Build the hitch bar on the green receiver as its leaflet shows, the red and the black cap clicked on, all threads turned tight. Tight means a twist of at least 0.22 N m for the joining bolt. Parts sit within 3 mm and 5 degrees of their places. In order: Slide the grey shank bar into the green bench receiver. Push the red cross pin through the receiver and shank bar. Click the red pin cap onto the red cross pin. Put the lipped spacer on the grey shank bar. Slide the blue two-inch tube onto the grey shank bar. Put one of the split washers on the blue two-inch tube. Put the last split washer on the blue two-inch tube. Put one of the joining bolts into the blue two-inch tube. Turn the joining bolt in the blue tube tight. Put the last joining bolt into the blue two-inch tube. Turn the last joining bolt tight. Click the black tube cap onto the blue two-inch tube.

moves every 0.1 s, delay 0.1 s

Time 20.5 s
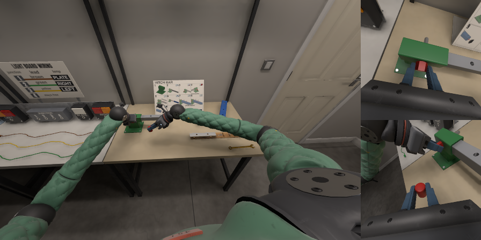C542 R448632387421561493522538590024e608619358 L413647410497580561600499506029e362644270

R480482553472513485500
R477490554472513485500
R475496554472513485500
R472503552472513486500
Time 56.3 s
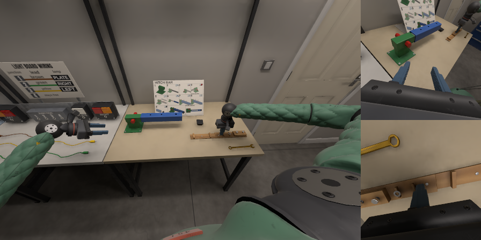C541 R573666397499600500400499495016e668568324 L392626371567553552561500421055e330631223

hold
hold
hold
hold
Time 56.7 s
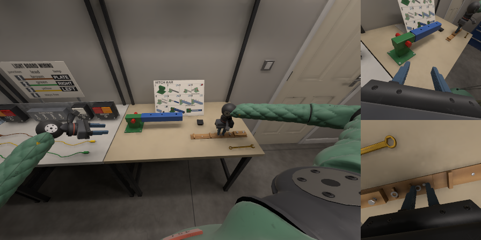C541 R572666397498600500400498495025e668568324 L392626371567553552561500421055e330631223

hold
hold
R504495500500504499500
R502491501500509499500
R503490501500519499500
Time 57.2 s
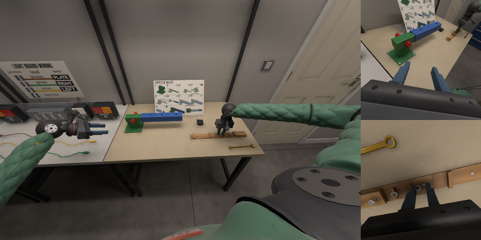C542 R572665397497600499400497499025e668568323 L392626371567553552561500421055e330630223

R504489500500529498500e498498504
R501494499500534498500
R499495501500534499500
R500496500500534499500
